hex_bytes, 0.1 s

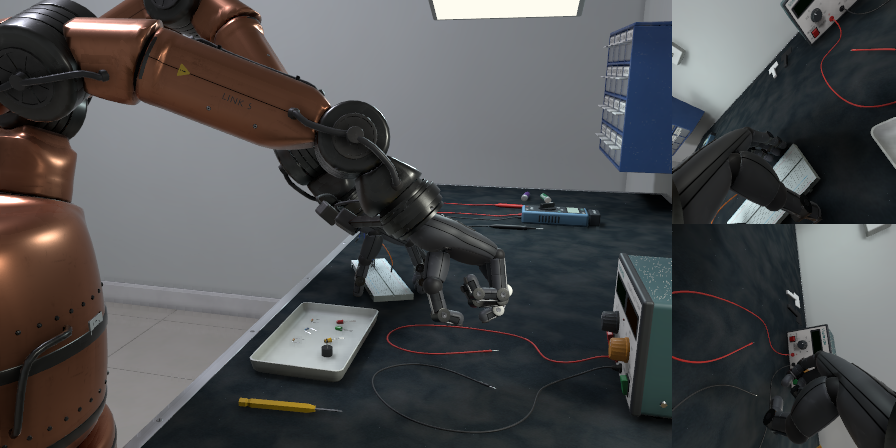R 133 244 571, 11 92 -37, 97 -1 26, 8, tips 15 25 90, 15 54 92, 5 36 62, -8 34 55. L 72 289 812, 0 100 0, -99 0 -16, 75, tips 12 4 105, 18 -83 105, 3 -83 106, -11 -84 102. Camera 301, 0 24 97, 100 1 0

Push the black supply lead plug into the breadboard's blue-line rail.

800800800800800800E668008008008008008008008008008008008008018007D280080080010B800800800800800800800800800800800800
